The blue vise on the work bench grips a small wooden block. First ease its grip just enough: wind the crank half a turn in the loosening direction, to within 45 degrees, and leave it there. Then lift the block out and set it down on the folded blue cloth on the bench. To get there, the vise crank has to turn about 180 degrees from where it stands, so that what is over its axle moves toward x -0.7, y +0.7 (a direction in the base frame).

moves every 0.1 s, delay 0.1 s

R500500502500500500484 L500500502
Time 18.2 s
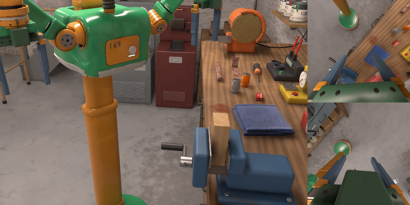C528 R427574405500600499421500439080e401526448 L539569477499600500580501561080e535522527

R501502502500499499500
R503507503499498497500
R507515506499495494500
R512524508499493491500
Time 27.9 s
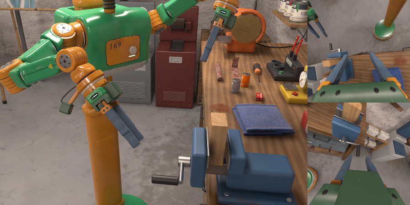C528 R491598386563569465488464407044e410575426 L534576450462588473510534594070e542533515

L498505479496483511500
L497505480496483510500
L497504481496484510500
R499499502 L497504480496484511500
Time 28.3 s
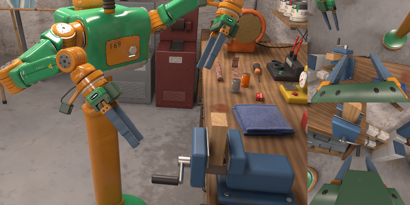C528 R491598386563569465488464407044e410575426 L533578442458582461486537592070e543535515

L498504480497484511500
L498504480497483510500
L499504480496483510500
L499504481496484510500
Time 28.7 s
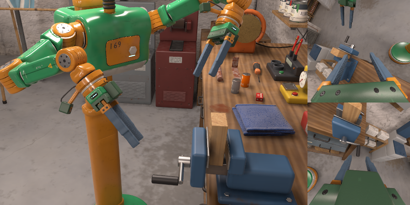C528 R491598386563569465488464407044e409575426 L532580432457572446456535582070e545538515

L499504481496484511500
L500503481497484511500
L501504482497483510500
L500504483497483510500
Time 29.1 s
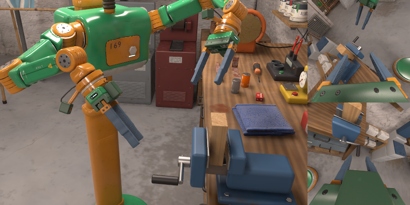C528 R491598386563569465488464407044e409575426 L533582423460563433433529568070e546540514

L501504483496484510500
L502503484496484510500
L503504485496483511500
L504504486497483511500
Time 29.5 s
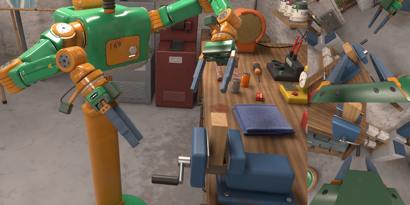C528 R491598386563569465488464407044e409575426 L533583416468555423417522551070e546541513

L505504486497484510500
L506504488497484510500
L506504490497485510500
L506503492497486509500
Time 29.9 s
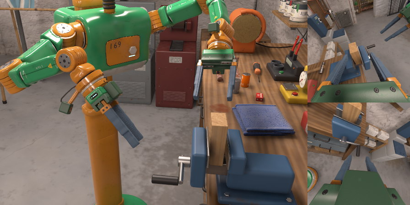C528 R491598386563569465488464407044e409575426 L535585410479548415405509529070e545541510

L504502494498490506500
L503501497499494503500
L501501500499497502500
hold
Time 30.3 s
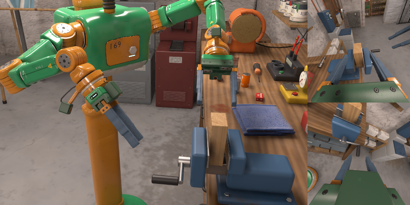C528 R491598386563569465488464407044e409575426 L537587407488544411401500513070e544541508

hold
L500499502
L500500500
L500503496
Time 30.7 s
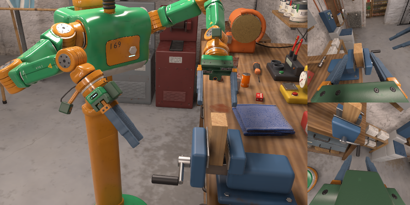C528 R491598386563569465488464407044e409575426 L538587407489544411401500513070e544541508

L500507490
L500512481
R500500501 L499516474500499500500
L498518469
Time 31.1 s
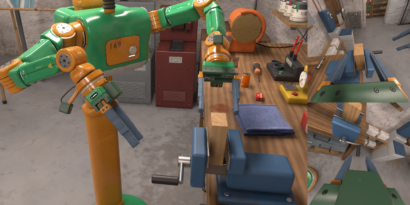C528 R491598386563569465488464407044e410575426 L538591400488544411401500513070e543545504

L496516469
L496512476
L497508485
hold
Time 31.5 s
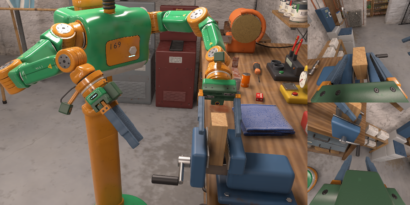C528 R491598385563569465488464407044e409575426 L536597388489544411401500512070e537555492

L500500501
hold
L500499502500500500460
L500499501500500500460
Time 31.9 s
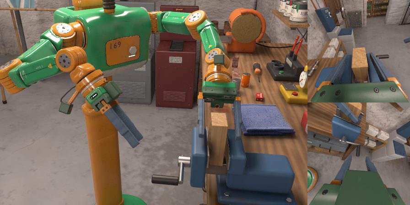C528 R491598386563569465488464407044e409575426 L536597387489544411401500512070e535558490

L500499502500500500460
L499499502499500500460
L500499503499500500490
L500500503500500500490
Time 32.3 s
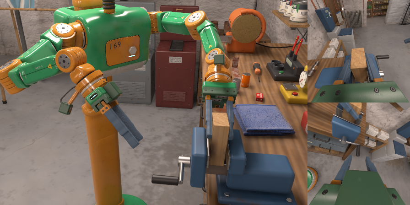C528 R491598386563569465488464407044e409575426 L536597387489544411401500512034e535558490

L500500503500500500490
hold
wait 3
L499493502
L500484502
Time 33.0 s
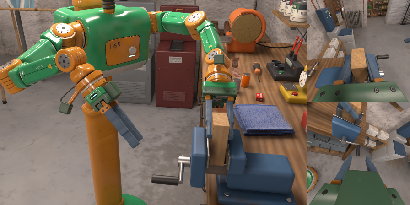C528 R491598386563569465488464407044e410575426 L536597387489544411401500512034e535557490

L500471503
L501460504
L503455508
L508458514
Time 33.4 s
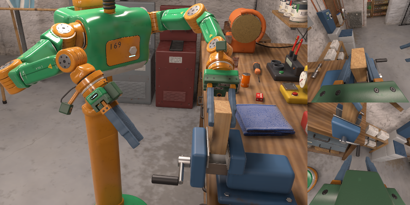C528 R491598386563569465488464407044e409575426 L537587387489544411401500512034e534551491

L518474528
L528491541
L533502548500501500500e527494540
L533507550
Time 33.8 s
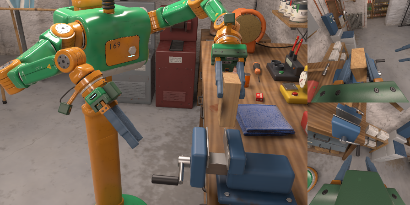C528 R491598386563569465488464407044e409575426 L544575397489543410401500512034e540542501

L532509549
L532509549
L532509549
L532509548501501500500
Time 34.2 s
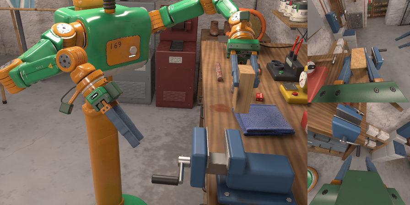C528 R491598386563569465488464407044e409575426 L557578417489543411401500513034e549543519

L533509548e510522534
L534510549e507523532
L534510550e504519527
L532510549e501515522
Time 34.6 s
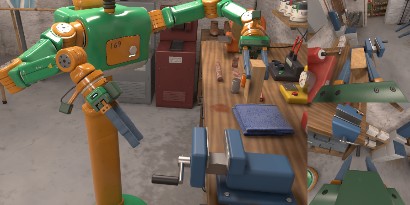C528 R491598386563569465488464407044e409575426 L573582439487543411401499514034e554553538

L531513547500501499500e500513515
L530517544
L524526536
L518534527501500500500
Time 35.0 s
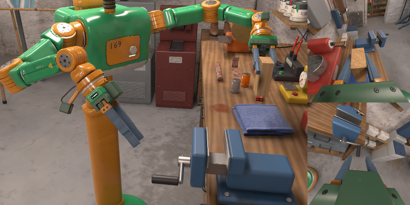C528 R491598386563569465488464407044e410575426 L586588458487543411401500515034e554558543

L510540516
L503541507501501499500
L499533502
L499522501
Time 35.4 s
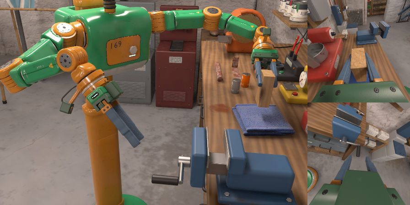C528 R491598386563569465488464407044e410575426 L590602463486543411401500516034e554564541

L498510501
hold
L498499501
hold
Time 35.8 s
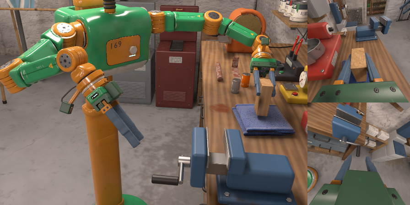C528 R491598386563569465488464407044e409575426 L590608463486544411401500516034e555566539

hold
L498502500
L498504500
L498505501
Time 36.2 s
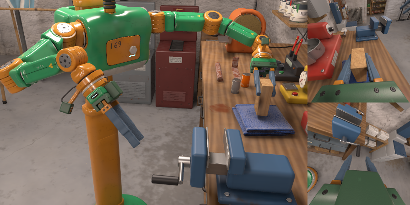C528 R491598386563569465488464407044e410575426 L590609463486544411401500516034e555567539

L498505501
L498505501
L498505500
L498505500
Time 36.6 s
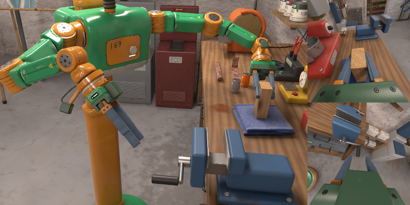C528 R491598386563569465488464407044e410575426 L590611463486544411401500516034e555568538

L498499501
hold
hold
L499499501
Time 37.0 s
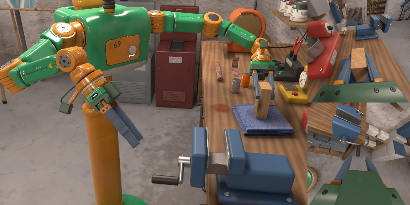C528 R491598386563569465488464407044e410575426 L590611463486544411401500516034e555568538

L498499501
hold
L498499500500500500530
hold
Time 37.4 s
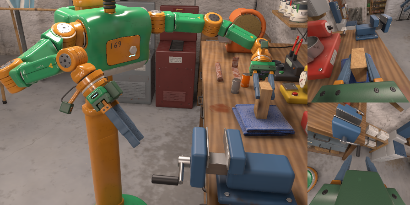C528 R491598386563569465488464407044e410575426 L590611463486544411401500516036e555568538

hold
hold
L499499502
L499497505
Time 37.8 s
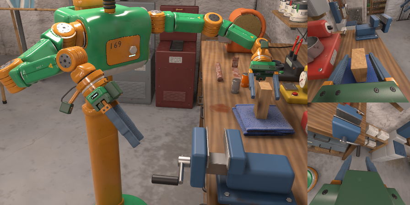C528 R491598386563569465488464407044e410575426 L590611463486544411401500516064e555568538

L500493511
L501488519
L503482527
L503478534
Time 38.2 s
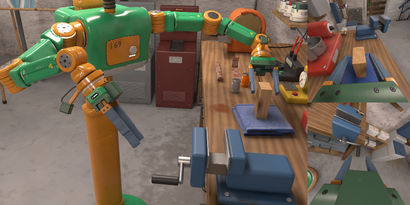C528 R491598386563569465488464407044e410575426 L591608469486544411401500516064e554567541

L503476537
L503478534
L503481529500500501500
L501486520
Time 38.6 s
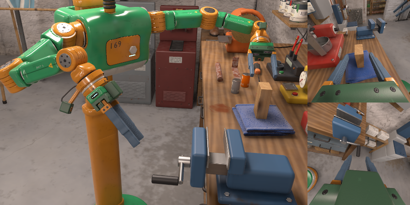C528 R491598386563569465488464407044e410575426 L593598483486544411401500515064e552564549

L500491512
L499496505
hold
hold
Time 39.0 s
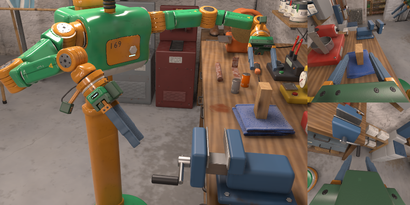C528 R491598386563569465488464407044e410575426 L594595488486544411401500515064e552563550

hold
hold
L497499501
L496498501
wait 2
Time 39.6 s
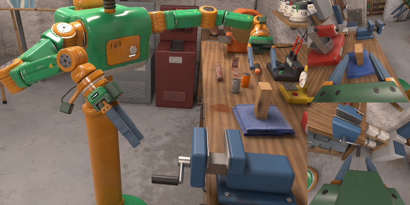C528 R491598386563569465488464407044e410575426 L593595488486544411401500516064e552563551

hold
hold
hold
hold
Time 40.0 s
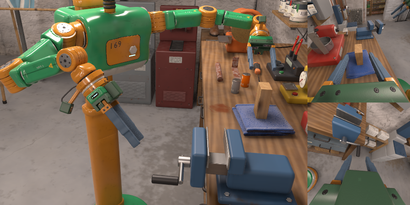C528 R491598386563569465488464407044e410575426 L593595488486544411401500516064e552563551

hold
hold
hold
hold
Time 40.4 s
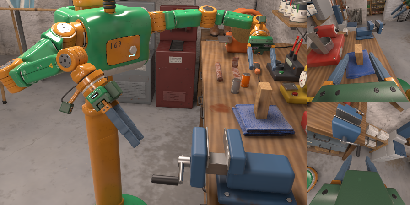C528 R491598386563569465488464407044e410575426 L593595488486544411401500516064e552563551

done
